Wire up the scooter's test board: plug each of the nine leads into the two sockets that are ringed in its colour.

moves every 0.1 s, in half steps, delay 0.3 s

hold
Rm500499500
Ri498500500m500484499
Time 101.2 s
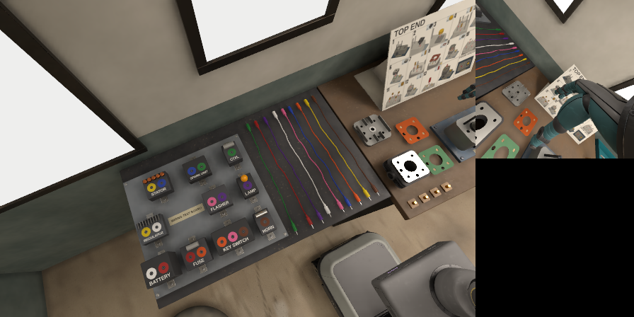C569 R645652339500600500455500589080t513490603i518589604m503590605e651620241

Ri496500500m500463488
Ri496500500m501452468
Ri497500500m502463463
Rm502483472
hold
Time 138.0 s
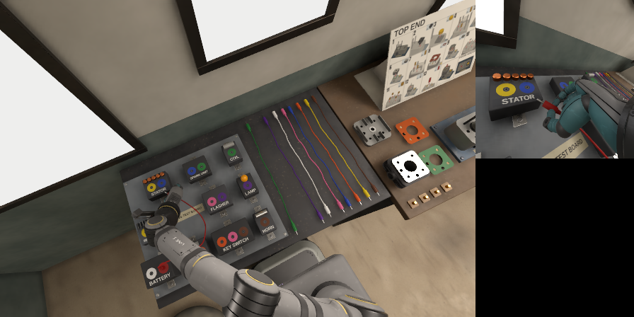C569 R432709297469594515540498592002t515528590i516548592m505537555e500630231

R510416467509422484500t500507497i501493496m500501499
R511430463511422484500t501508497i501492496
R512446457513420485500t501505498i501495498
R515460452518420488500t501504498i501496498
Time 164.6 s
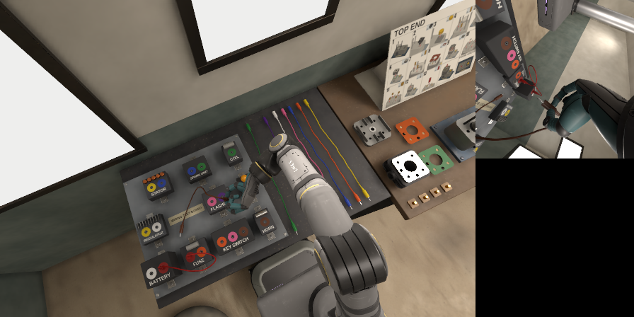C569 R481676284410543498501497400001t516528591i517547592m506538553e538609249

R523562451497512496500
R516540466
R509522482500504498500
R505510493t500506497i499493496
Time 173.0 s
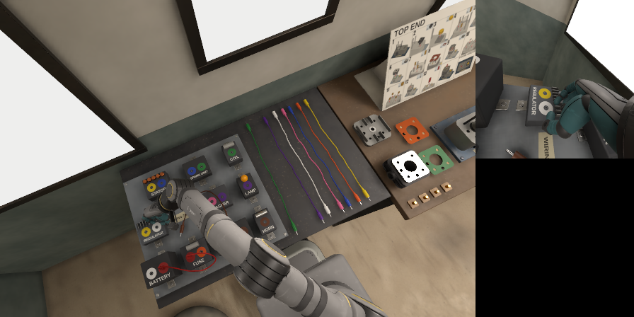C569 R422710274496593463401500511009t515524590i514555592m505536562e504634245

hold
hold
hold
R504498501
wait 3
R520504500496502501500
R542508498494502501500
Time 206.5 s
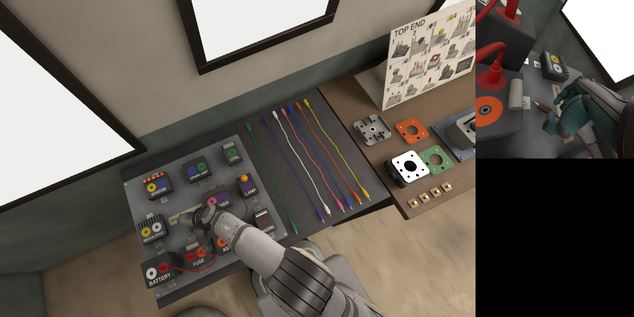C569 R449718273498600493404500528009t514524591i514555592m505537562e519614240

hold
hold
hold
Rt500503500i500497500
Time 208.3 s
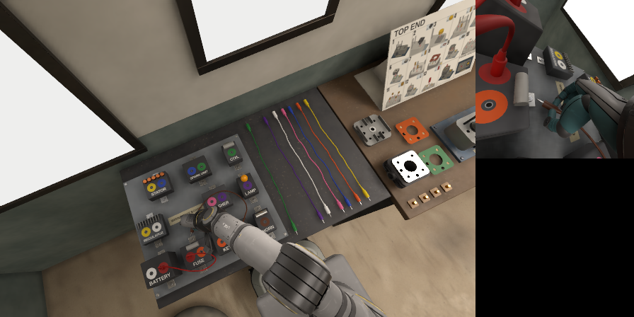C569 R449721273498600494404500528001t515529589i515548591m505537558e518615242

R502472500
Rm500500498
hold
hold
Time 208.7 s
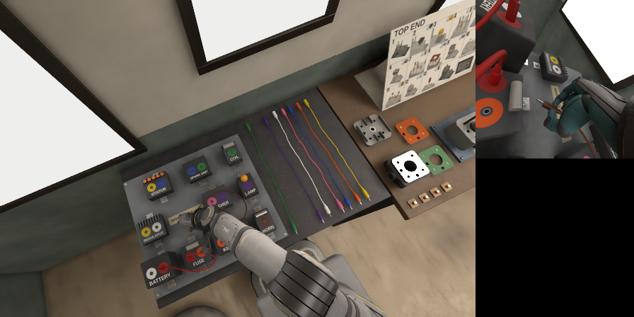C569 R449715273498600494404500528001t515529589i515548591m505537555e520612239

R500498502
hold
hold
R504490501505496503500
R511476502507490507500
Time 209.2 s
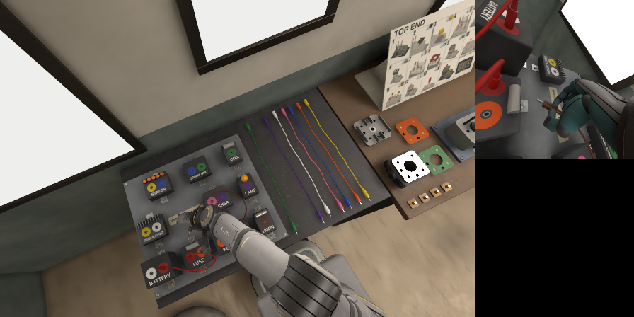C569 R449713273498600494404500528001t515529589i515548591m505537553e520612238

R527456503514480511500
R545440503522470516500
R573432506529460523500
R596432510534452526500
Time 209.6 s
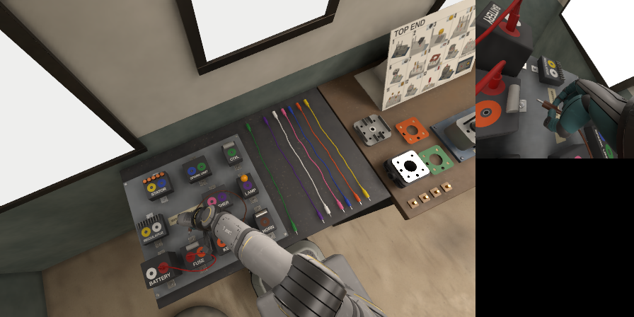C569 R449711273496600496403497525001t515529589i515548591m505537553e521611238

R621446513536448529500
R635464514536446529500
R648480516537446531500
R652492517536448529500
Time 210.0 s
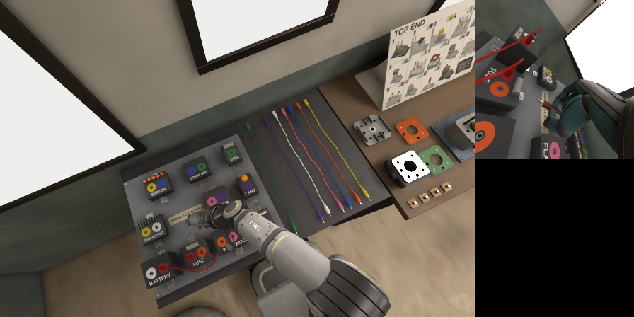C569 R461701274484598509401484502001t515529589i515548591m505537553e533604236

R652498515537448531500
R645502514536446529500
R629504513536446529500
R610508511534448528500
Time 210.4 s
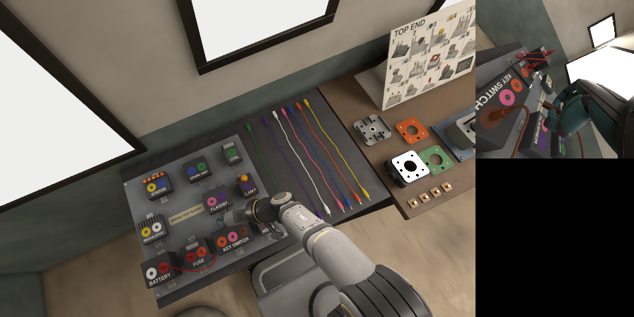C569 R483697278463590522410470469001t515529589i515548591m505537553e543600234

R584512510529456525500
R560516506524464520500
R535514503517476513500
R519512502510484508500
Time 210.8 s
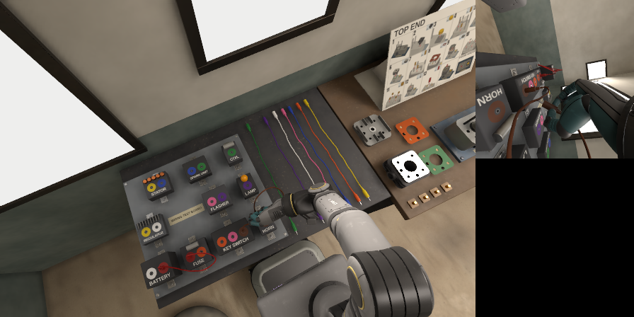C569 R502697280442577525428466439001t515529589i515548591m505537553e547603241

R508508500
hold
hold
hold
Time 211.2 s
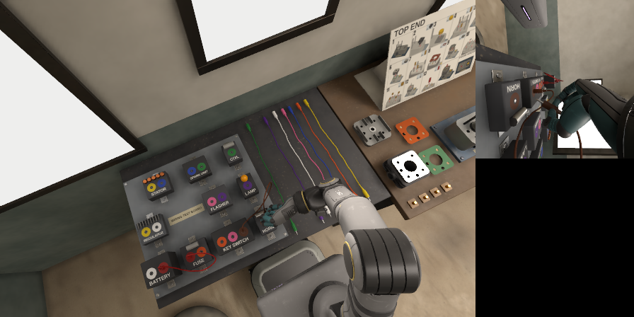C569 R508699280433570524440468427001t515529589i515548591m505537553e547606249

hold
hold
hold
hold
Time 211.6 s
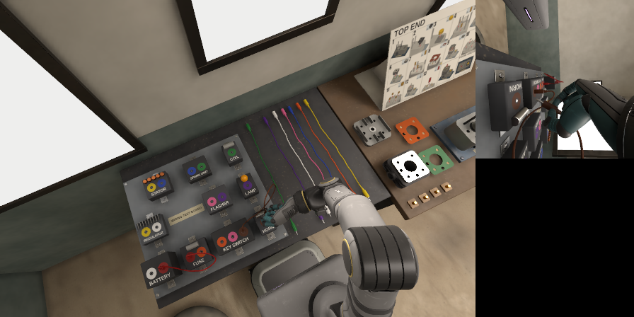C569 R508699280432570523441468426001t515529589i515548591m505537553e547607250

Rt501507498i502492496m500501499
R498502500
hold
hold
hold
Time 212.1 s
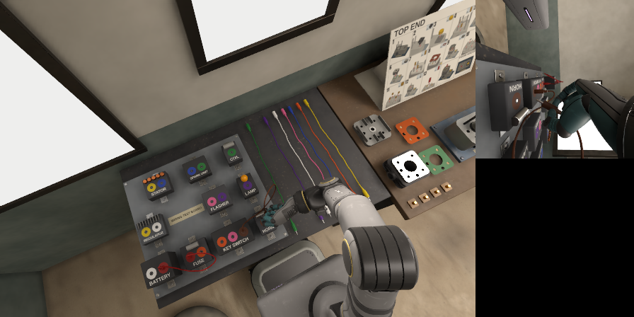C569 R508699280432570523441468426001t515528590i516547591m505538553e547607250

hold
R502502500507502503500
R501504496516502509500
R502508491530502517500
R502512487542504524500
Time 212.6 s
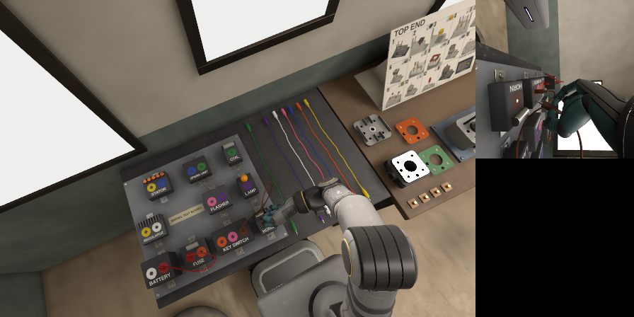C569 R508700280432570523441468426002t515528590i517547591m505538552e547607250

R503516483551504529500
R503518483553506532500t502508496
R501522485549504529500
R502524489539504523500
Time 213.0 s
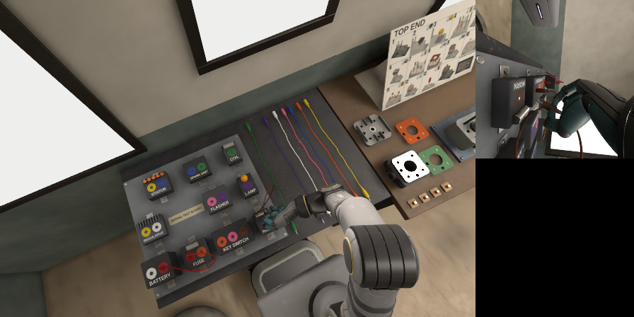C569 R508701279428561533442473423002t515528590i517547591m505538552e548608251

R501522494525502515500
R499516496
R500510500
R500506500
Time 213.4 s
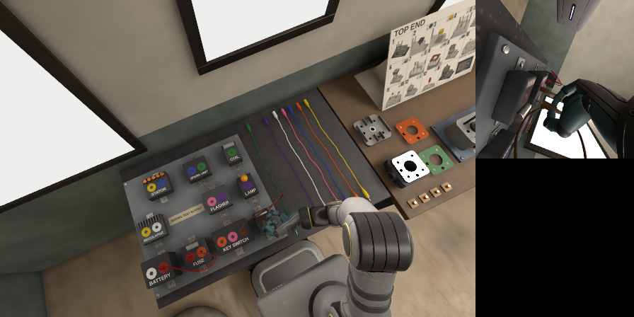C569 R508703277421538548444485419002t515528590i517547591m505538552e549612257

hold
hold
hold
hold
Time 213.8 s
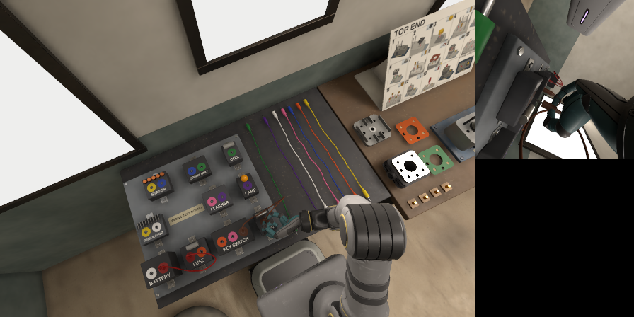C569 R508705277420532550444488418002t515528590i517547591m505538552e550615260

hold
R500502502
R500504502
R500508502
R500510502
R500510502
R500508502
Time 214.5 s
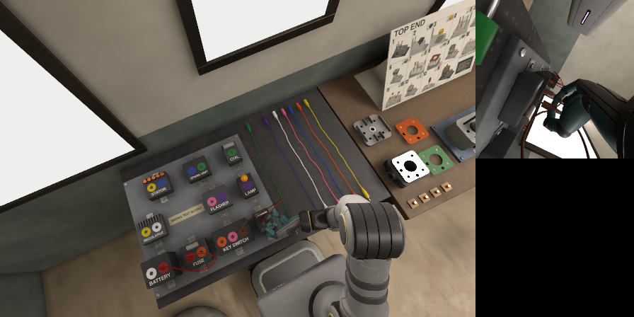C569 R508706277420532550444488418002t515528590i517547591m505538552e550615261

hold
hold
R500502500
hold
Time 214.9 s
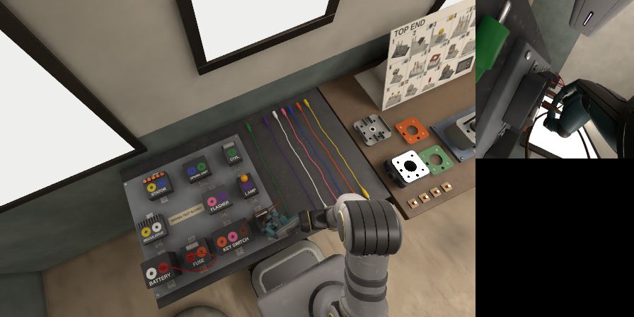C569 R508708277420532550444488418002t515528590i517547591m505538552e549616262

hold
hold
hold
R503502504t503515492i501487491m500499501
R503506505t504522486i503481484
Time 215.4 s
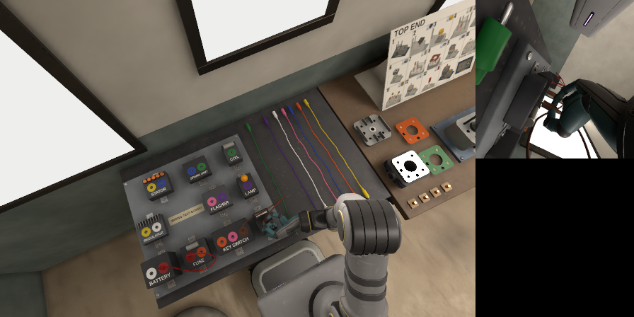C569 R508708277420532550444488418002t515528590i517547591m505538552e549617262

R505510505t505525483i504479482m500500501
R503512504t505525483i505478482
R500516502m500501500
R500518502500502500500m500500499
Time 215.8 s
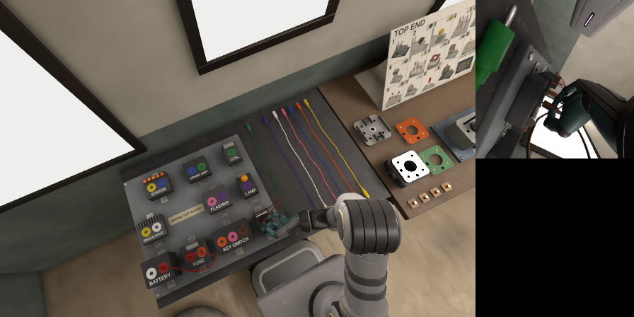C569 R508708277420532550444488418001t515529590i516547591m505537553e550617263

R500520502i506477481
R502524502
R503526504t505523483
R503524504
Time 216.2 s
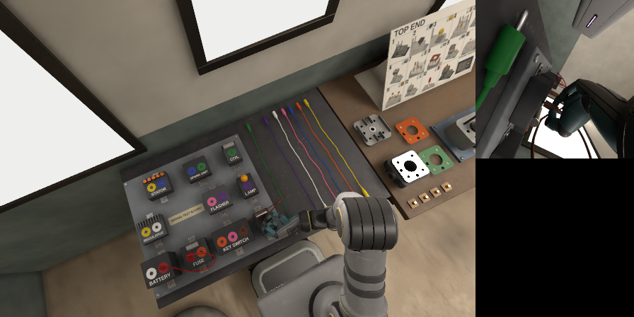C569 R508710277420531551444488418000t514530590i515548592m505538553e550619264

R503520504
hold
hold
hold
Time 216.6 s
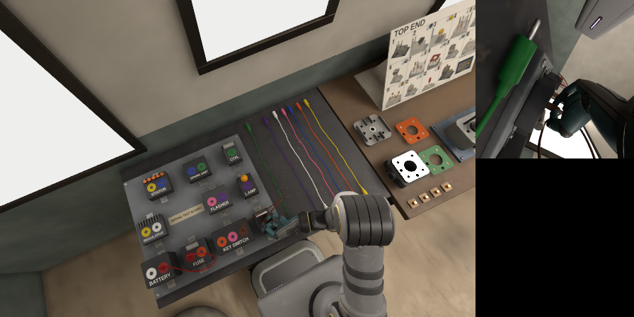C569 R508712277420531551444488418000t511531589i515548592m505538553e549621266

R500504500t507517489i505480486
R497496496t503506497i502492496
R497496495t500499500i500500501
R499496496t500499500i500501500
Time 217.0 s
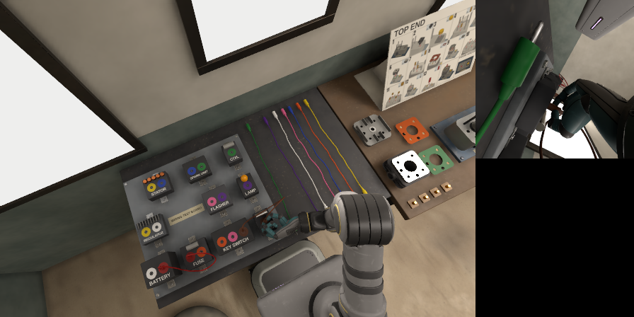C569 R508712277420531551444488418000t509532589i515548592m505538553e549621266

R501496496t500499500i499502500
R505490495500498500500t500499499i499503499
R515480491497494495500t501496499i499506499m500500502
R524466487493490487500t503495500m500499505
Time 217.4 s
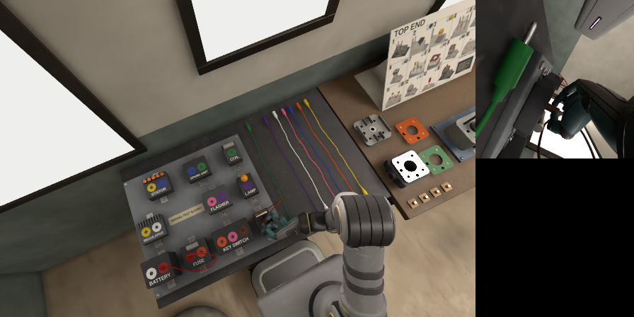C569 R508712276420532551443488419002t509529590i515549593m505538553e549620265

R528450486489480476500t504496501m500498506
R530438488483472467500t504498501i500501500m500499506
R531432502475470456500m500500505
R535434522469476449500
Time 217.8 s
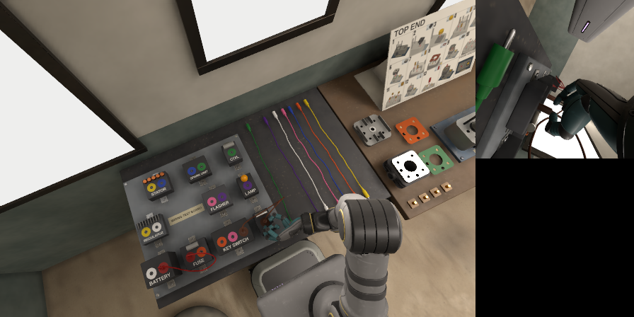C569 R510708275420536547446489417008t511525589i514555592m505537556e550617263

R545444552465488446500
R557456581461502447500m500500501
R577470601462512451500
R595480610462520452500
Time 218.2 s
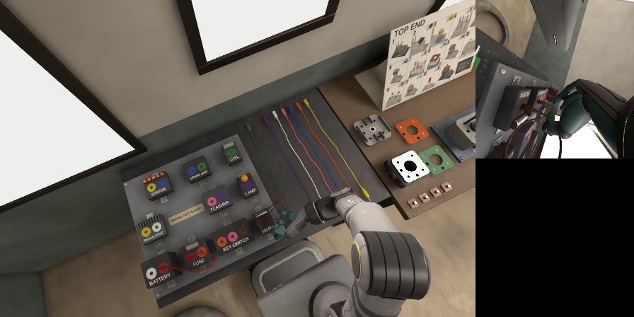C569 R516699275425560529456489411009t514524590i514555592m505536561e550605248

R613488608465524456500
R625492604465524458500
R635496594468524460500
R641498584468522460500
